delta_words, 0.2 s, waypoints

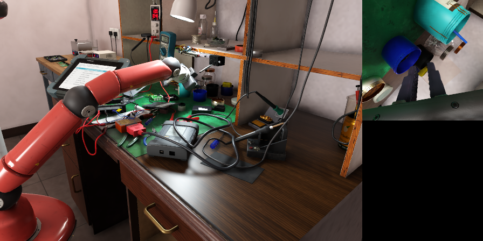R 68 307 1137, 48 48 74, -45 -58 68, 18. Camera 1147, 0 39 92, 100 0 0

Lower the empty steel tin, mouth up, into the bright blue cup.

R left 19 up 9 near 21 tipnear 6 ccw 3 tipright 2 open 14
